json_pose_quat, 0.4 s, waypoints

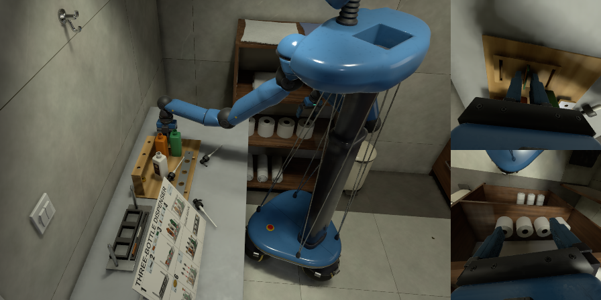R 251 -230 863, 24 -2 -97, 45 89 9, 94. L 557 512 855, -7 7 -99, -72 -70 0, 20. Base. Camera -602 1147 1979, 55 -49 -67, -65 -76 2
{"right": {"position": [0.251, -0.230, 0.863], "rotation": [0.119, 0.235, 0.964, 0.019], "gripper": 0.094}, "left": {"position": [0.557, 0.512, 0.855], "rotation": [0.020, -0.920, 0.388, 0.047], "gripper": 0.020}, "base": [0.000, 0.000, 0.000]}

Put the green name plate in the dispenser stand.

{"right": {"position": [0.250, -0.230, 0.863]}, "left": {"position": [0.557, 0.511, 0.854], "rotation": [0.020, -0.922, 0.384, 0.047], "gripper": 0.000}}
